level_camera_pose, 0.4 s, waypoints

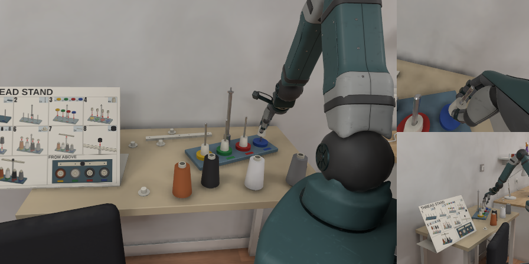R 254 441 947, -26 96 10, 36 0 93, 20, tips 15 31 124, 24 65 126, 7 66 125. Base. Camera 1309, 1 44 90, 100 -3 0
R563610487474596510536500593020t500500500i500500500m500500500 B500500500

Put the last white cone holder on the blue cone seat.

R563617486472595512539500592005t500508498i499495499m500496499
